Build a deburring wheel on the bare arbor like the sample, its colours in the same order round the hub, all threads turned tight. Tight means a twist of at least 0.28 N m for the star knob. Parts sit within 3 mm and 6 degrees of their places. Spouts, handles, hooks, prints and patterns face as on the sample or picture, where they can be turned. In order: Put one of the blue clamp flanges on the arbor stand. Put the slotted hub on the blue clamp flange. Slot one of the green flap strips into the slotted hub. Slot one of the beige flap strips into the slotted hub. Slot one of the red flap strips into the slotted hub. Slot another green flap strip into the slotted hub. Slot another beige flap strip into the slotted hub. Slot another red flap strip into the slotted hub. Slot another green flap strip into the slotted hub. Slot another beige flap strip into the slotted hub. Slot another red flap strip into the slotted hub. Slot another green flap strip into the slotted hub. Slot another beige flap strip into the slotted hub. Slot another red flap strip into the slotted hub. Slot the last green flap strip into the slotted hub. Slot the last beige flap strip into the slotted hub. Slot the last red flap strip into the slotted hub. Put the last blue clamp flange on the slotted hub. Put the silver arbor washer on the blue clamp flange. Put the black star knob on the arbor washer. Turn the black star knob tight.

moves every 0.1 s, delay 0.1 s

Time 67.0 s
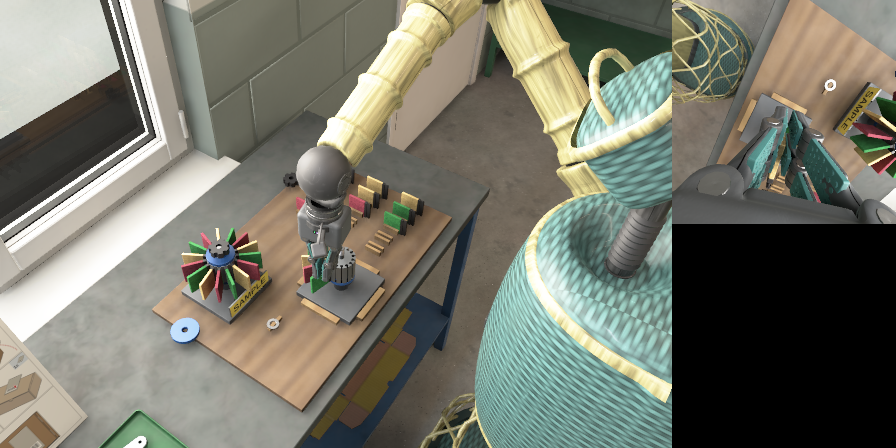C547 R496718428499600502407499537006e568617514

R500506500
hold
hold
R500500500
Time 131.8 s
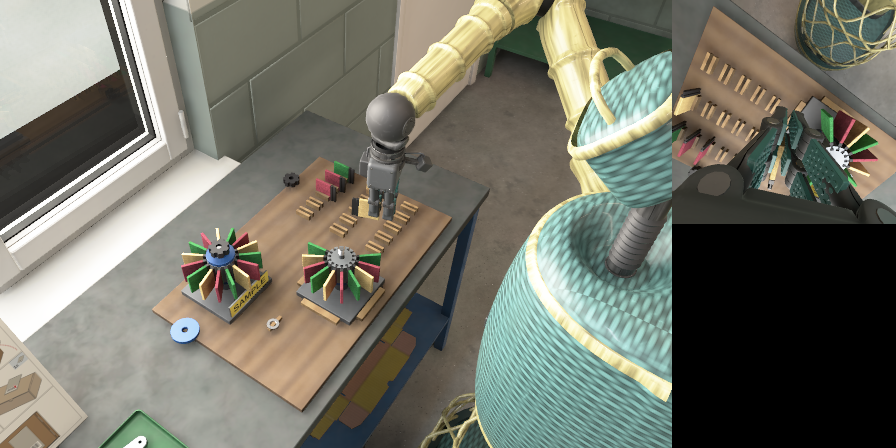C547 R523719466499600502481502402006e607642551

R493500479499453500500e476511499
R496500485499467500500
R498500492500481500500
R499502497500492500500
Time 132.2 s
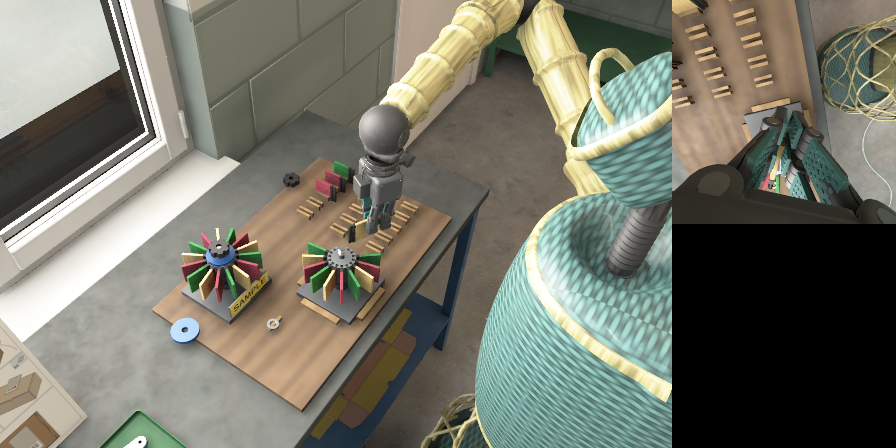C547 R520719458499600501546501411006e597646550

R499504499
hold
hold
hold
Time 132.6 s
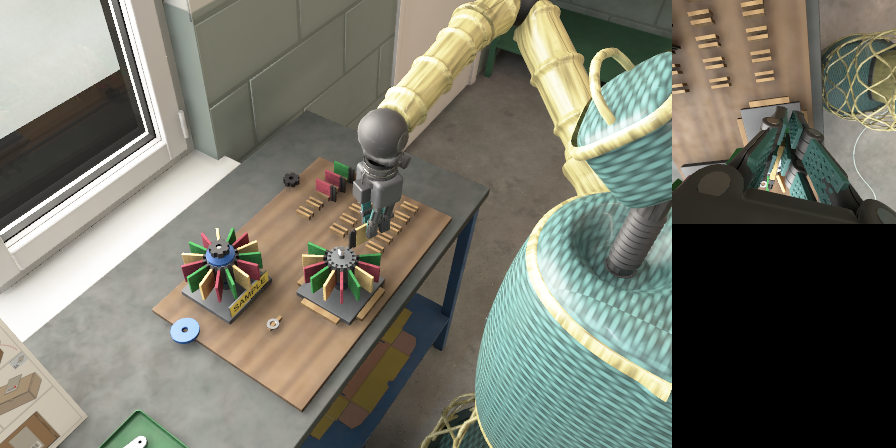C547 R520720457499600501552501415006e595646550

hold
R500500500500501500500
R501500499501502500500
R501502498501504500500
R501504498502505500500
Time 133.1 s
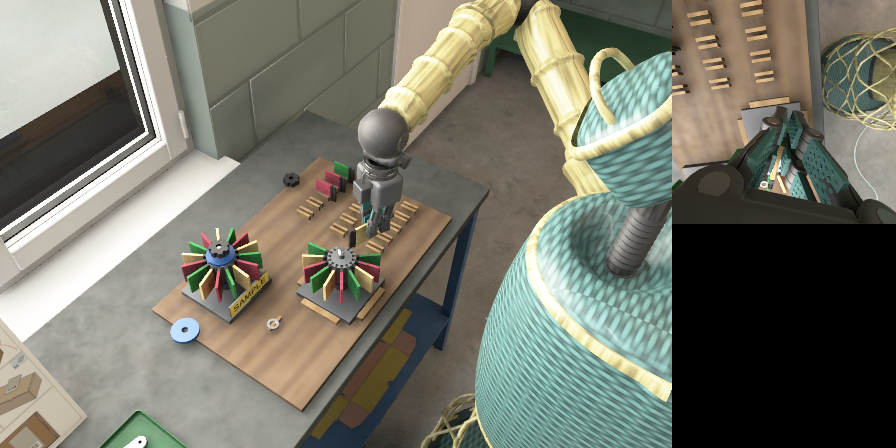C547 R520720457499600501551502414006e595646550

R501505499501505500500
R501503499501503500500
hold
hold
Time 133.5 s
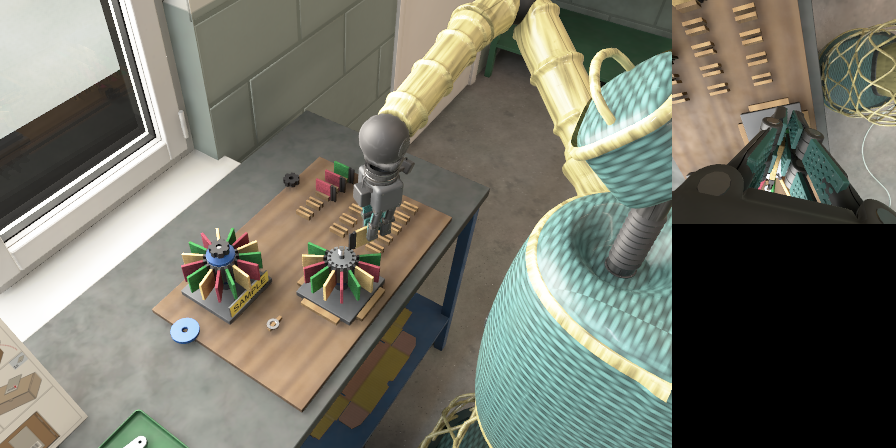C547 R521722456499600503545503411006e594645549

R500500500
hold
hold
hold
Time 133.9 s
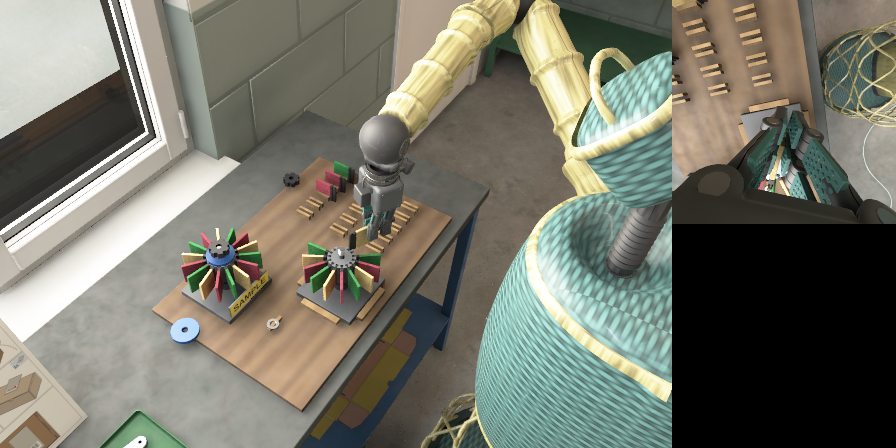C547 R521722457499600504545504411006e594645549

R501501500
R502503501500501500500
R503504501
R502504501
R501505500
